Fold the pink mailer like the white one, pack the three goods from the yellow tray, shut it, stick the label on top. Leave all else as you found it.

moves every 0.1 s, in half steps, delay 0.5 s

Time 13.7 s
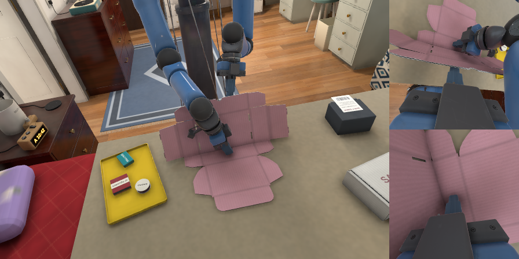C542 R504671406535594501506499400000e454606478 L510632437487584447404476486000e536625532

R496510499509512494500 L491568567513502489500
R494488491516524487500 L490562562511502488500
R489470485519530484500 L489512546508500481500
R487456484516532482500 L488460524506500475500
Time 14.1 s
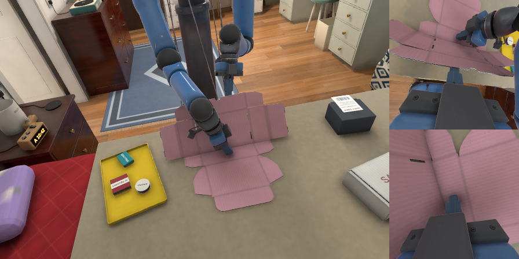C542 R504671406535594501506499400000e454606478 L508639448490586450403480485000e539626543

R479460485516532482500 L493452478498500482500
R472470485516530484500 L502476435493500493540
R467478484516530484500 L505512410487500498540
R462486485517530483500 L503540406480500498540
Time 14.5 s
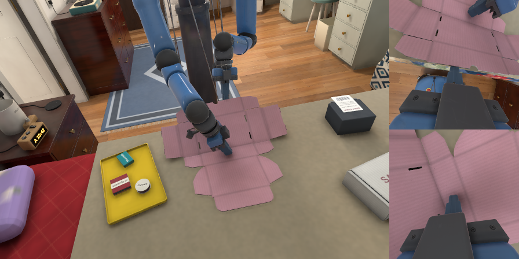C542 R503668404542591504491509401000e452606477 L507649461499590456401492485000e543626552

R456490486517530483500 L498554427473500496540
R452490488514530483500 L491558454471500496540
R452490488514530483500 L487562484466500496540
R453492486516530482500 L485564504463500496500
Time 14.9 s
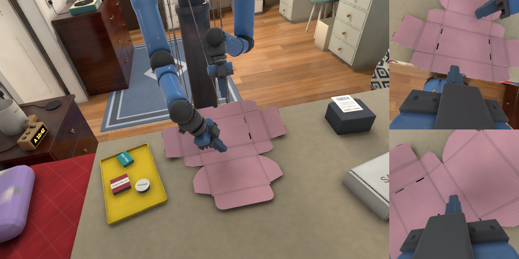C542 R497661401554584503469523408000e446607477 L506644450507587452401500485000e537626542

R452494485517530483500 L487562515463500496500
R452494485516530484500 L487558518468500497500
R453494484516530484500 L491550513481502499500
R454496482516530484500 L497540505
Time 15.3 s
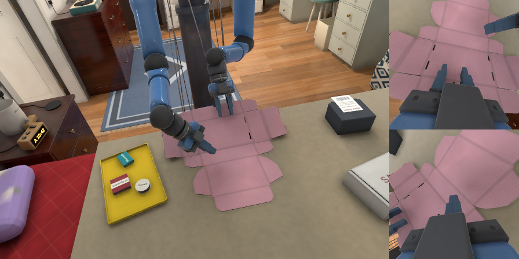C542 R488659398564577499455537419000e441608477 L505655439510577437401500485042e538626542

R461502479514530483500 L502530501
R469510475514530483500 L504534505
R475520470517530483500 L505540503
R481528464517532483500 L508542503
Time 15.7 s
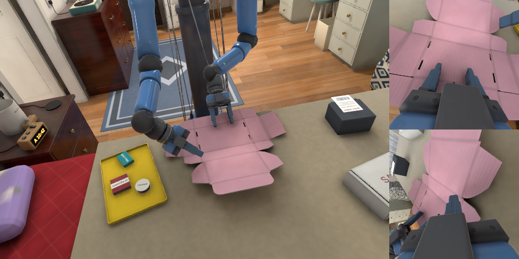C542 R476657394573567492443555439000e433610479 L502669442512559420401500485060e544626551

R489536460516532484500 L508544503
R493540458516530484500
R494538457516530484500
R495538459515528486500
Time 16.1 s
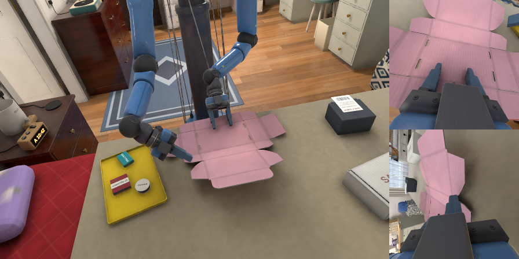C542 R469659389579559481439569461000e428609478 L501669441512555417401500486060e544626551

R495526472509518491500
R498512489504506498500
R501506496
hold
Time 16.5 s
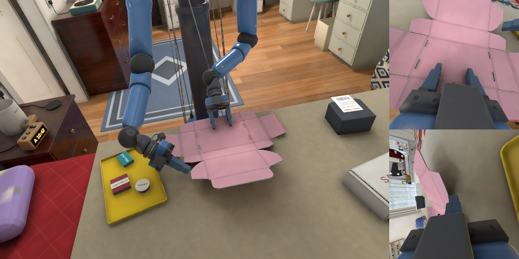C542 R467666381580552469442580484000e427604471 L501669441512554417401500486060e544626551

hold
hold
hold
R523506495
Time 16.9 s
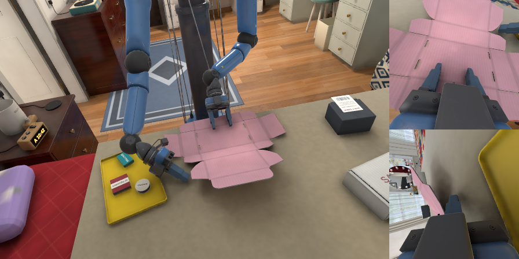C542 R466669379579550465444583492000e426599467 L501669441512554417401500486060e544626551

R542502496503500500500
R530472502507496493500
R512442511509492487500
R513444516510486485500
R527458524512482484500
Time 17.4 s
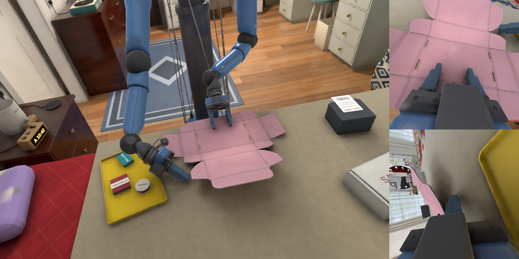C542 R468669378579550465444583492000e427599467 L501669441512554417401501486060e544626551

R528470544514478483500
R521480564515474486500
R517498576514474490500
R519516577512474494500
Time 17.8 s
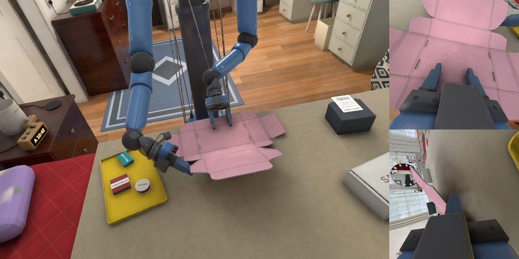C542 R472660382585546473451587494000e428603471 L501669441512554417401500486060e544626551

R525530569511472498500
R527534556512474504500
R521526549507482510500
R516524553504490518500
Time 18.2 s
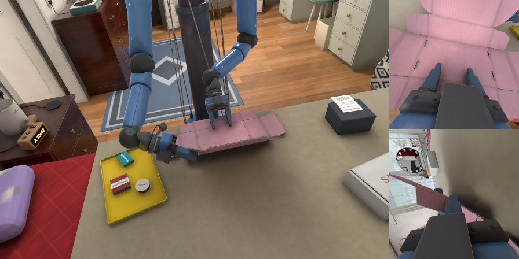C542 R476654394592539492461592495000e428606474 L501669441512554417401500486060e544626551

R514532549501496523500
R515538540498500523500
R517542532499502522500
R514536518497504518500
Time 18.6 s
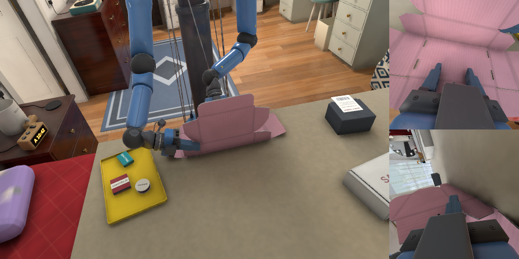C542 R478657407591540509460592494000e429607475 L500669441512554417401500486060e544626551

R506526512498504513500
R506524509499504509500
hold
hold
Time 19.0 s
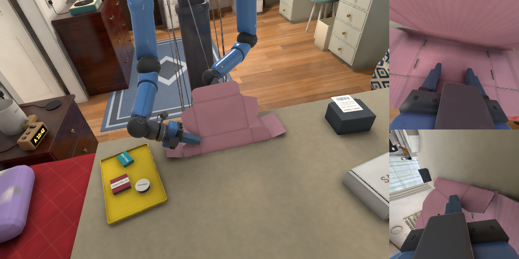C542 R478661416583554509446584492000e431615488 L501669441512554417401500486060e544626551

hold
hold
hold
R505516503
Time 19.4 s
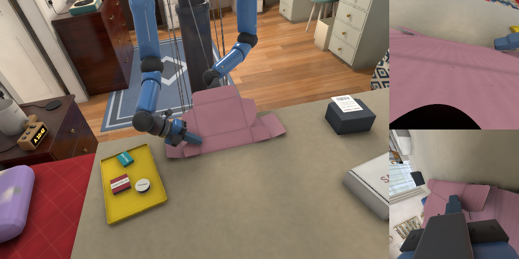C542 R478663417580560505441580491000e432617492 L501669441512554417401501486060e544626551

R504514501503498500500
R506500487506494487500
R509486470510492475500
R511486454508496471500
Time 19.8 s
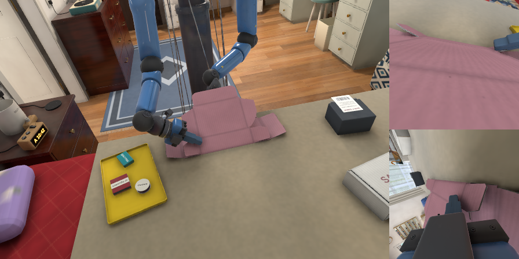C542 R478663417580560505441580492000e432618492 L501669441512554417401500486060e544626551

R508494444504500473500
R495510445495500497500
R481524447485500524500
R470532452479500539500
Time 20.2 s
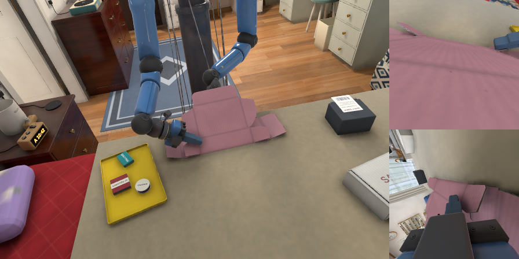C542 R479662416584554509447584492000e431616490 L501669441512554417401500486060e544626551

R464532455477500543500
R457530460477500543500
R451530465478500541500
R464524489486500530500
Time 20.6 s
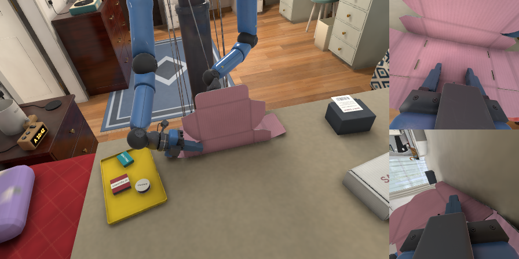C542 R478662404587549509452587490000e430604472 L501669441512554417401501486060e544626551

R483516517494500513500
R492512546495502507500
R491518575495504511500
R499522588492504514500
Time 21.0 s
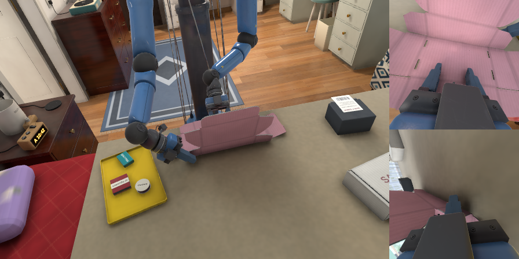C542 R469668396567574499428565476000e431606474 L501669441512554417401500486060e544626551

R523516578487504515500
R542506562486504517500
R553504543486504517500
R559504520487504515500
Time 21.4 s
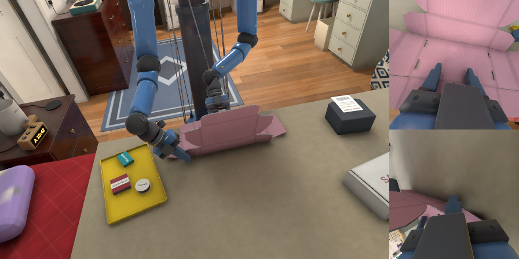C542 R465668402561579493423557473000e431612482 L501669441512554417401500486060e544626551

R557504499490502515500
R553504484492502511500
R543504474
R531504473499500502500
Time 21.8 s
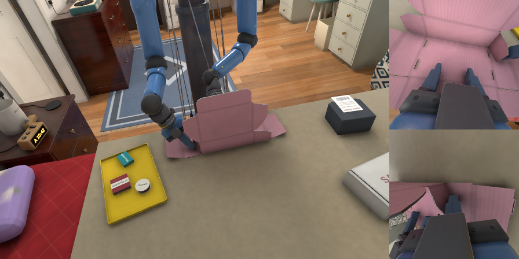C542 R472670419548585481414542471000e435624509 L501669441512554417401500486060e544626551

R521504478
R505504489
R479504512
R457504526504500498500
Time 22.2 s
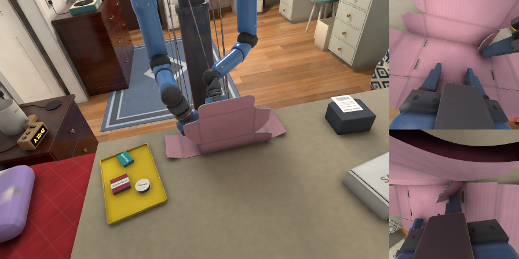C542 R483670418541588474410533470000e438623509 L501669441512554417401500486060e544626551

R449504513509498491500
R447504495512496486500 L512540501517498504500
R449504486513496485500 L514528490530498506500
R452502498511498488500 L517518483540498506500
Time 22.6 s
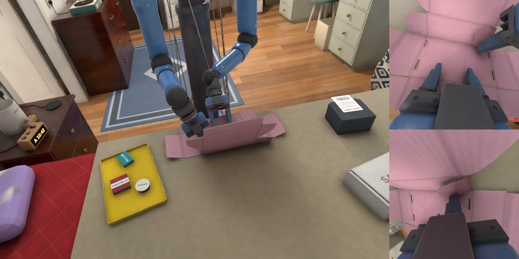C542 R485670416540588474410532469000e439623507 L501669441512554417401500486060e544626551

R467494540506504499500 L516508477541500507500
R480486579500510507500 L518500478540502509500
R492486595496510512500 L521496478539500508500
R499494598496510512500 L520492472535500506500
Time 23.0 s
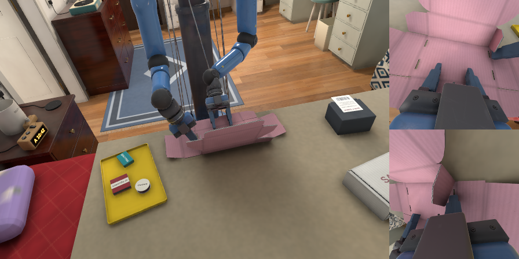C542 R472670418549585481414542470000e435623508 L502670441512560421401501485060e543626550

R508502596496512512500 L521496471535502506500
R516506595496510512500 L525500469535502506500
R523506592497510510500 L526500467534500504500
R529504590497510510500 L523500475529500504500
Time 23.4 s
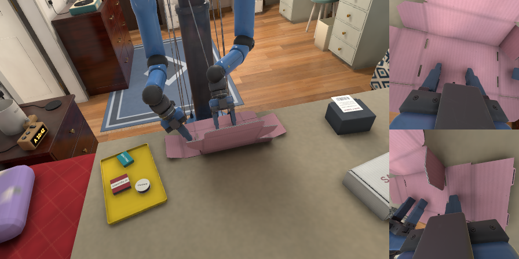C542 R467667432545587480412540475000e433626523 L506669435509581442401500485060e537627541

R538504588495510511500 L512500486516500502500
R537504575496508509500 L504500498504500501500
R520502544
R505502511500502500500
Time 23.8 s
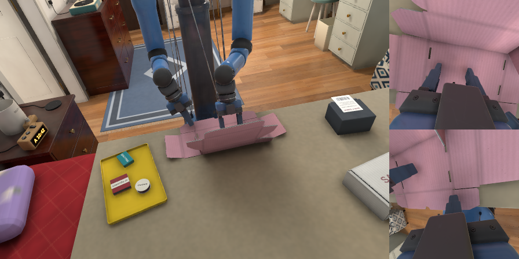C542 R469668451536590475407532481000e430626541 L511669429505592462401500486060e533625529

R501502498
hold
hold
hold
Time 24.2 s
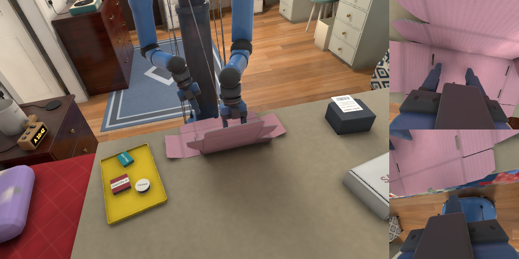C542 R476668468527591469404524487000e419623553 L513669427504596472401500486060e532623519

R499502502
R500502503
hold
hold
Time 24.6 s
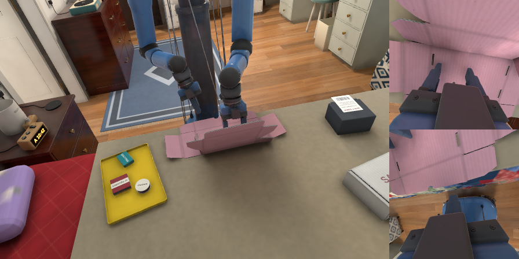C542 R476668469527591469404524487000e418623554 L513669427504596472401500486060e532623520

R500516490500498500500 L503518500500498500500
R501530481500496500500 L507534500500496500500
R503536478500496500500 L506532499500496500500
R502536480 L504534501
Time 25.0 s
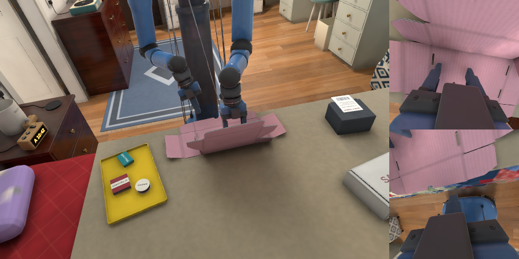C542 R477669469527591469404524487000e418622554 L513669427504596472401500486060e532623520

R504522473 L504538501
R505506469 L504540501
R505492476497500500500
R503480485493500500500
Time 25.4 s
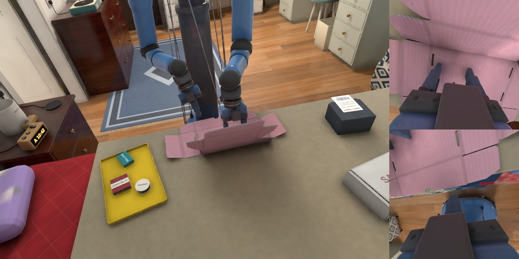C542 R477674466528591470404524485000e420623552 L513671427505596472401500484060e532623520

R506468482491502499500
R509462474491502499500
R513466468489492495500
R518474464489482492500
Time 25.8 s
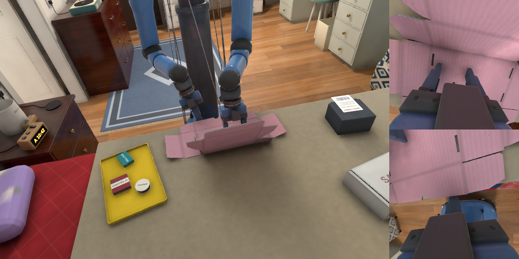C542 R477676462528591469404524485000e422624549 L513671427505596471401501484060e532622520

R520478465490478493500
R522478466492478494500
R524480456495486497500
R525482444
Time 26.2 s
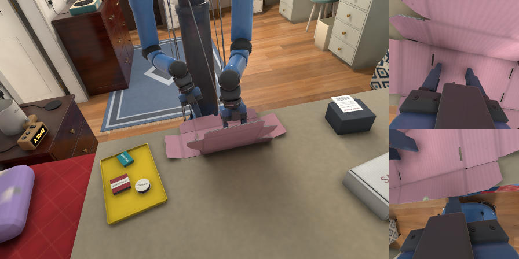C542 R478669460530588464405525481000e422624549 L513671427505596471401501484060e532623519

R521494439
R516506440
R512518449
R509524457
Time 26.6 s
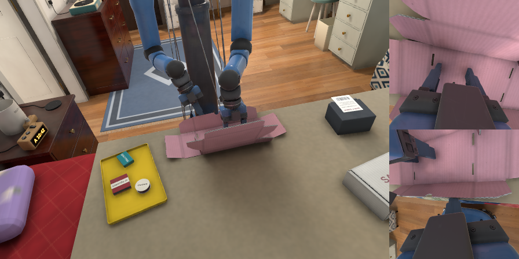C542 R481665454538585464409527467000e425625547 L513671427505596471401501484060e532623519

R508520464
R508512469
R507506473
hold
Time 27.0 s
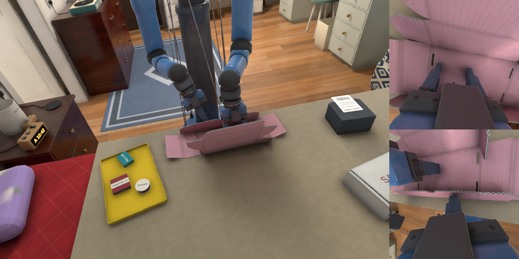C542 R485664444539585464410527466000e430626537 L513671427505596471401501484060e532623519

hold
hold
hold
hold
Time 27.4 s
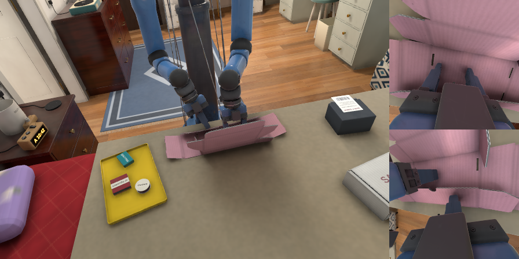C542 R486667439539585465410527466000e432626532 L513671427505595471401500483060e532623519

R505502486
R501492506
R496482529
R492484549
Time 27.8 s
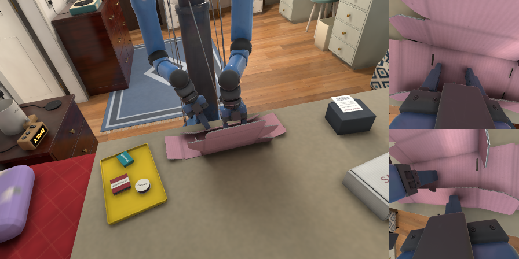C542 R486667439539585465410527466000e432626531 L513671427506595471402501483060e532623519

R488492555
R485508553501500498500
R478524545504500498500
R466526527518500496500
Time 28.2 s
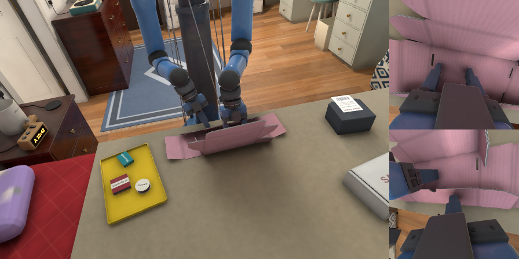C542 R485664442539585464410527466000e431626535 L514671427506596471402501483060e532623519

R457522509531502490500
R454518499537502489500
R455516498540502489500
R454516499540502489500
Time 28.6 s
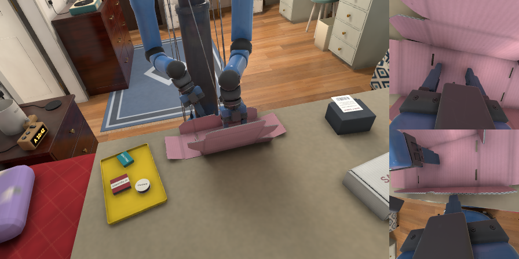C542 R481665454539585464410528467000e425625546 L514671427506596471402501483060e532623519

R453514494537502489500
R453508462523502495500
R459504429
R481502416
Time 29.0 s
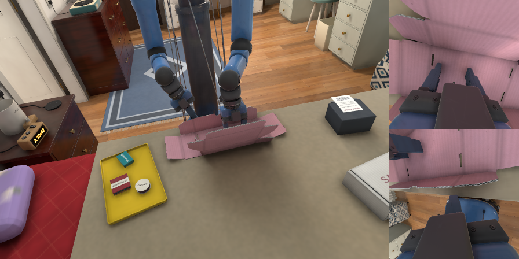C542 R472668456545588483412541475000e429625545 L514671427506596471402501483060e532623519

R507502414
R533504426
R555504441
R563502464
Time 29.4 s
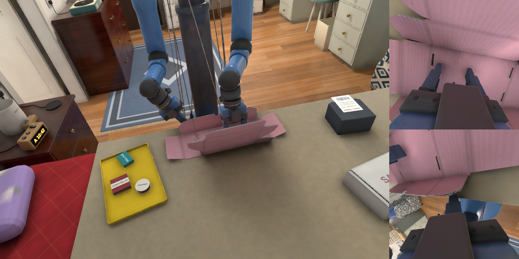C542 R461670449551586501415551486000e432626528 L514671427506596471402501483060e532623519

R560502484
R555504502
R550504516
R539504525
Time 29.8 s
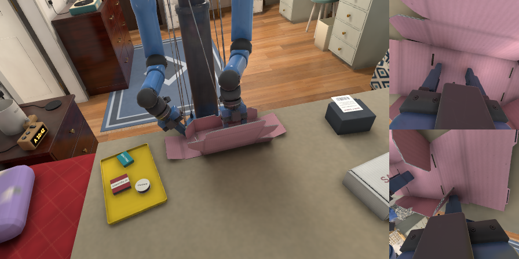C542 R467670434550586501415550486000e433624512 L514671426506596471402501483060e532623519

R526504526
R518502520
R507504510
R487506484
